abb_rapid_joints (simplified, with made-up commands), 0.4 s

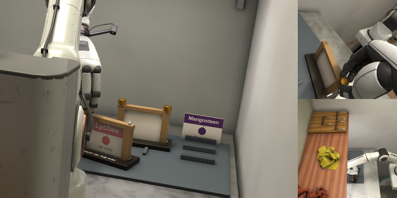R joints -13 45 62 -66 145 111, 604 73 149, -3 -2 -100, -91 -42 4, 17, tips 21 47 176, 33 85 178, 9 84 178, -14 61 79, -31 60 72. Torso joints 555. Base. Camera -701 -247 563, 96 11 -27, 14 -98 12
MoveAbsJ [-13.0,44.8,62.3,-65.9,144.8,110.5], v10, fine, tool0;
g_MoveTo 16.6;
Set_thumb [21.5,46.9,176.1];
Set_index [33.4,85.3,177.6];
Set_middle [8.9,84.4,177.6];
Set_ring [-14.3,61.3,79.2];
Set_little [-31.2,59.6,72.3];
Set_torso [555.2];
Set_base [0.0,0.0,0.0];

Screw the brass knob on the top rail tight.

MoveAbsJ [-4.0,46.2,59.8,-42.5,143.7,145.2], v300, fine, tool0;
g_MoveTo 2.0;
Set_thumb [23.5,62.2,171.3];
Set_index [31.8,77.3,175.0];
Set_middle [8.4,77.9,174.4];
Set_ring [-14.6,61.7,78.7];
Set_little [-30.2,58.6,72.8];
Set_base [0.1,-0.1,0.0];
